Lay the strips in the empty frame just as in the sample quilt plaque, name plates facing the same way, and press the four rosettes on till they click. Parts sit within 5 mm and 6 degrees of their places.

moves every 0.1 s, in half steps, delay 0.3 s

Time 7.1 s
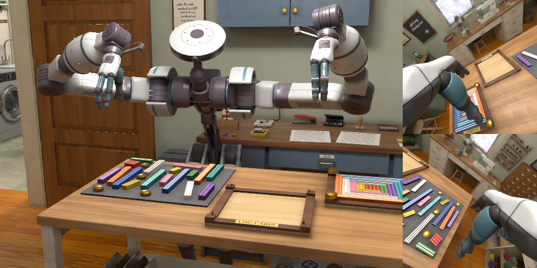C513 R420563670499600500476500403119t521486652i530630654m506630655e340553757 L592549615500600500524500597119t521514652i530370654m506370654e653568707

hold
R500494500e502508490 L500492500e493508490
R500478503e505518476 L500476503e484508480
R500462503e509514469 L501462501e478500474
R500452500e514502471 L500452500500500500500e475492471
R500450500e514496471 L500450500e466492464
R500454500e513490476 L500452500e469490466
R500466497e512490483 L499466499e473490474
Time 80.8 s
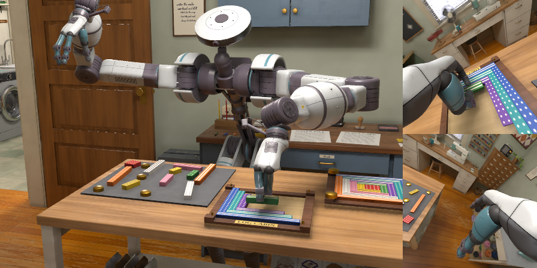C513 R379528711500600500453500412119t521486652i530630654m506630655e367547819 L540615552494600498522503597007t524462634i527426636m508444579e638557653

hold
L500500500
L500504500
L501512499501502504500
L501522499
L503530500500500503500
L497526500
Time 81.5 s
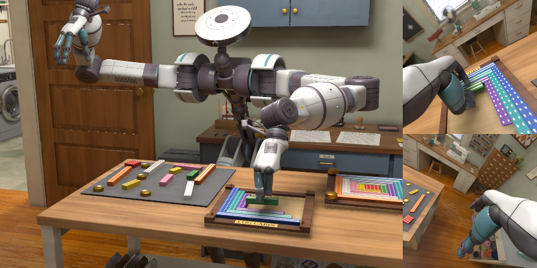C513 R379528711500600500453500412119t521486652i530630654m506630655e367547819 L540615553494600498522503597007t524462634i527426636m508444579e638557653

L492512494
L490502493t500496498i500504498
L494502497t500499500i500501500
L497504500t501500500i500499500
Lt500501500i500498500
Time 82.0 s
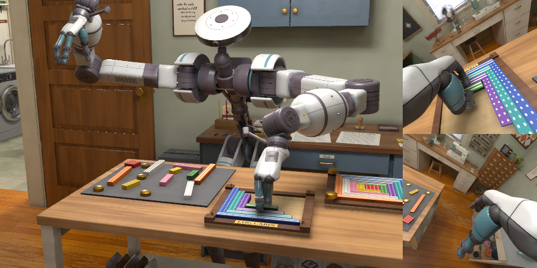C513 R379528711500600500453500412119t521486652i530630654m506630655e367547819 L540621552492600498523504597007t524462634i527426636m508444579e638559653

L500502500i500498500
Lt500502500i500497500
Lt500504500i499494500
Li499494500
Lt500502500i499497500
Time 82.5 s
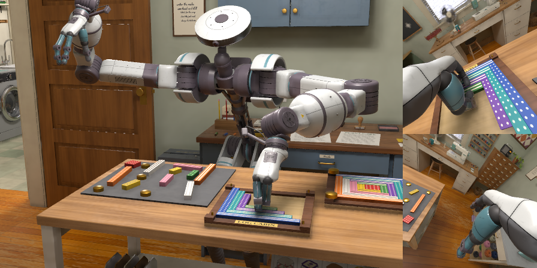C513 R379528711500600500453500412119t521486652i530630654m506630655e367547819 L539621552492600498523504597008t524463634i527425635m508444579e638559653

L500496500
L500486500
L498474504500502500500t500499500i500499500m500501503
L494464511500506500500m500501508
L484462526501514499500t500498500m500502509e507482504
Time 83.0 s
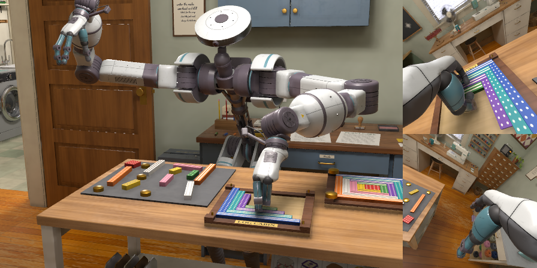C513 R379528711500600500453500412119t521486652i530630654m506630655e367547819 L539621552492600498523504597014t524467634i526420635m508444579e638559653

L474466546501524499500t500498499m500501509
L467474558501532499500m500500506
L465480563501536499500m500499504
L463486565501538499500
L462490568501538499500e507492504
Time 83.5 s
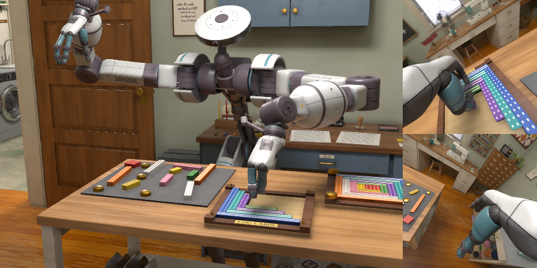C513 R379528711500600500453500412119t521486652i530630654m506630655e367546819 L536613557492600499533503594012t524465634i526419635m508446588e640556654

L462492568501538499500m500500501
L463490565501538499500
L461496567501538499500
L461496567501538499500
L462500568501538499500
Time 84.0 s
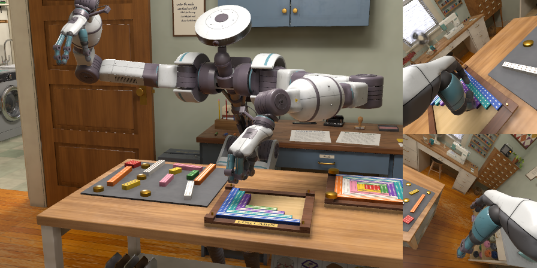C513 R379528711500600500453500412119t521486652i530630654m506630655e367546819 L526608575494600501562502578012t524464633i526419635m508445592e643555656

L462500568501538499500e493496496
L461500567500538497500
L461500567499536499500
L461504567500536500500
L462506568501538499500
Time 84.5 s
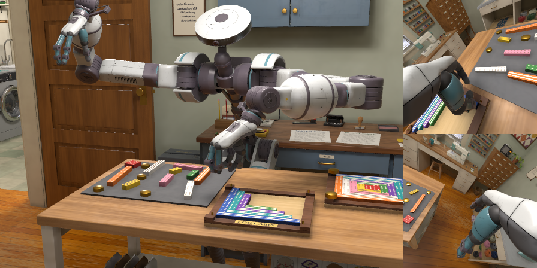C513 R379528711500600500453500412119t521486652i530630654m506630655e367546819 L516608593497600503585501552012t524464633i526419635m508446593e642556655

L462506568501538499500
L462508568500538497500e476502487
L463508565499536499500e472500485
L461508567500536500500e472504485
L462514568501536499500e465508483
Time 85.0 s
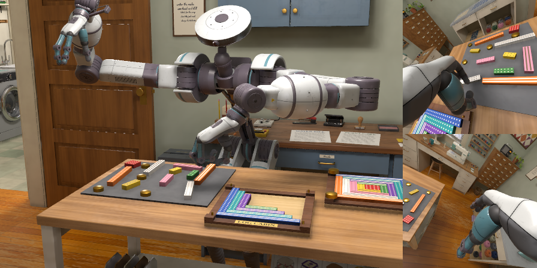C513 R379528711500600500453500412119t521486652i530630654m506630655e367546819 L506608611500600502598500520012t524464633i526419635m508446593e638557653

L464518567500538497500e461510482
L465524563499536499500e462512483
L470530556500530500500
L479530539500520500500
L489528521500512500500
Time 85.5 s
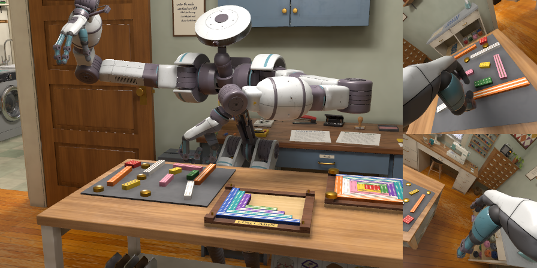C513 R379528711500600500453500412119t521486652i530630654m506630655e367546819 L496611628502600500599498486012t524464633i526419635m508446593e629558649

L496520507
hold
L500502500
hold
hold
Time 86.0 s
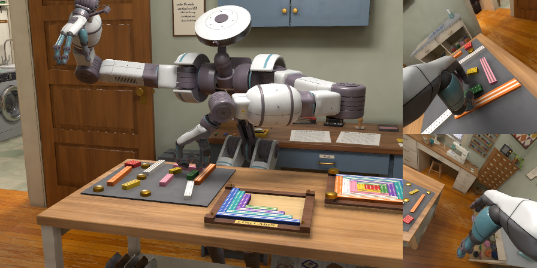C513 R379528711500600500453500412119t521486652i530630654m506630655e367547819 L491619637502600499595498469012t524464633i526419635m508446593e624562646

L500508500
L500516500
L500520500
L500518500
L500512500
L500506500
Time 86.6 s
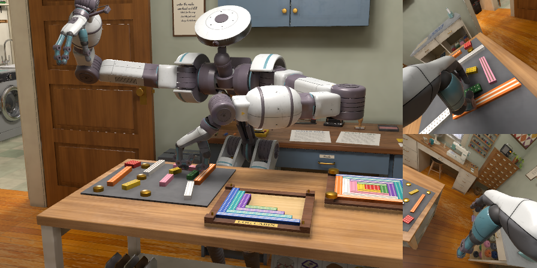C513 R379528711500600500453500412119t521486652i530630654m506630655e367547819 L491621637502600499595498470012t524464633i526419635m508446593e624563647

L496502501501500501500
L493502504501500504500t500499501i500502500
L490502504501500507500t500496501i500505500
L490502504503500509500t500496500
Lt500501500i501505500e504502502
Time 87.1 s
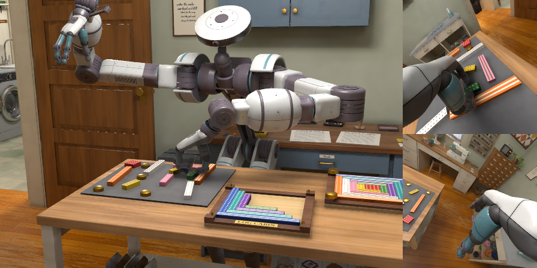C513 R379528711500600500453500412119t521486652i530630654m506630655e367546819 L491623638501600500595499470012t524464633i526419635m508446593e624564647

L497500500t500500499i500502499
Lt501499499i501503498m500500498
Lt501496499i501503498m500500497
Li501504499m500500497
Lt500496499m500500497
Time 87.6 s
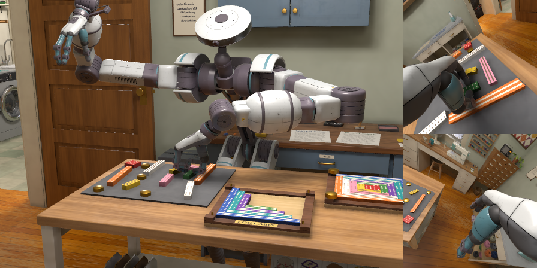C513 R379528711500600500453500412119t521486652i530630654m506630655e367547819 L489623638497600501595503470007t524462633i527424636m508446593e624565647

Lt500495498i500505498
Lt500494498i500506498m500500497
Lt501493497i501507497
Lm500500498
Lt501492497i502508496m500500498
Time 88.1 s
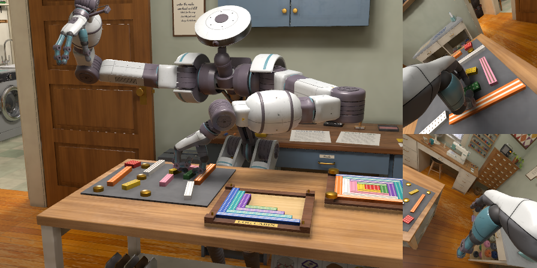C513 R379528711500600500453500412119t521486652i530630654m506630655e367547819 L488623638497600501595503470006t524461633i527425635m509445588e624565647

L500498500t501491497m500500497
L500494500i502509496
L500486500t501490496i501510495m500500497
L500476500t501489495
L503466497i501511495m500499497
L507460490t501488495
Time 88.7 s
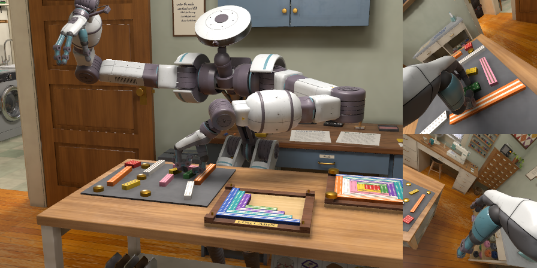C513 R379528711500600500453500412119t521486652i530630654m506630655e367547819 L488622638497600501595503470006t524461634i527425636m509445584e624565647

L521452467501498499500m500499497e515478505
L534448443t501489495e517476506
L548454425503498500500i502510495e522484509
L554464414503498500500t501490495e522492509
L558472407501496499500t501490496i502509496e520494509
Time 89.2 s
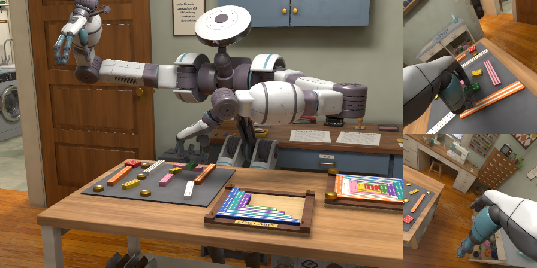C513 R379528711500600500453500412119t521486652i530630654m506630655e367547819 L492612634497600501595503470006t524461634i526425636m509444580e626562647

L560478406501496499500e510496505
L558484404t501491496e506496503
L558492404501498499500
L558494404501496499500
L561500404500496497500e489500494
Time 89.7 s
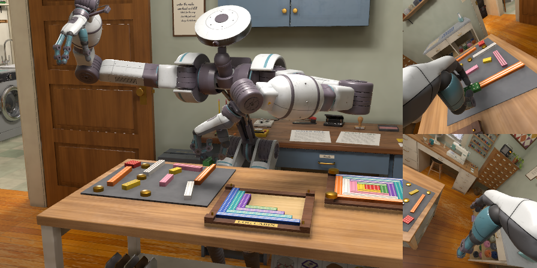C513 R379528711500600500453500412119t521486652i530630654m506630655e367546819 L507603610496600503596504473006t524461634i527425636m509444579e631559649

L561504404500496497500i501508496e483498491
L558508404500496497500t501492496e480496491
L557520406e472502488
L555528410500496497500e469506488
L543538429
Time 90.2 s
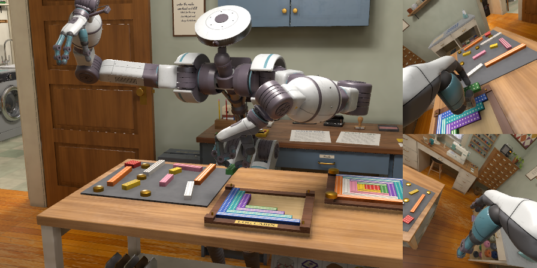C513 R379528711500600500453500412119t521486652i530630654m506630655e367547819 L523603585497600505597504476006t524461634i527425636m509444579e629560649

L531548451
L514540474499500499500
L505528490
hold
L500504500
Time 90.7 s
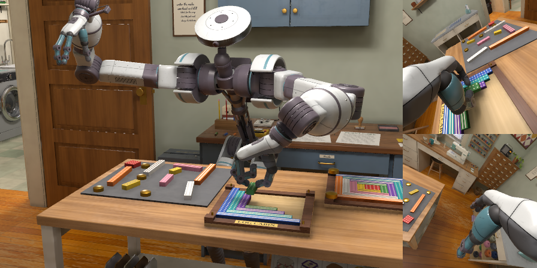C513 R379528711500600500453500412119t521486652i530630654m506630655e367547818 L535612567497600506597504478006t524461634i527425636m509444579e622562646

hold
hold
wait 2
L500508500501498499500
L499518499504496499500
L499528499
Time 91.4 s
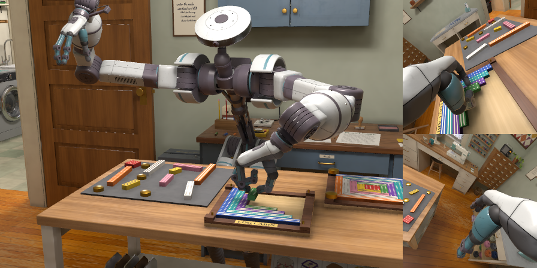C513 R379528711500600500453500412119t521486652i530630654m506630655e367547818 L535615566498600506597503478006t524461634i527425636m509444579e621564645

L499530499
L494520497
L490506495t501493497i501507497
L492500497t500498499i500502499
L497504500t500501500i500499500
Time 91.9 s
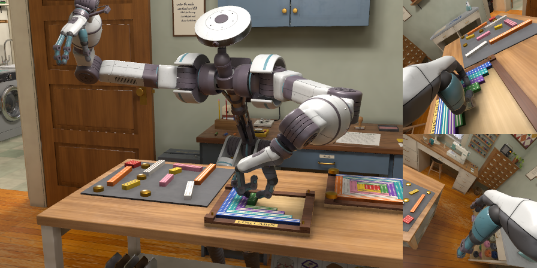C513 R379528711500600500453500412119t521486652i530630654m506630655e367547818 L535620566498600508598503479006t524461634i527425636m509444579e620566645

L500504500
Lt500501500i500498500
Lt500502500i500498500
Lt500504500i499495500
Li499494500
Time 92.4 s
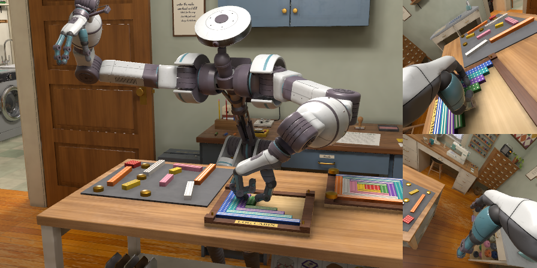C513 R379528711500600500453500412119t521486652i530630654m506630655e367547818 L534621565498600508598503479007t524462634i527425636m509444579e619567645

Lt500502500i499494500
L500498500
L500490500t500503500i499493500m500501506e499490499
L499480501t500506500i499492500m500500507e501482499
L493470507500498500500t500510502i499492500m500500507e507482502
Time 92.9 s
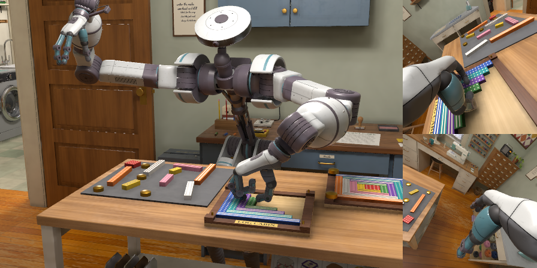C513 R379528711500600500453500412119t521486652i530630654m506630655e367547818 L534621565498600508598503479014t524465634i526419635m509444579e619567645

L484468521500494500500t500508501m500500507
L463466540500486500500t500504499m500501506
L447472561500480500500m500501505
L437476573499474501500
L430480577499472501500m500500502e542482518
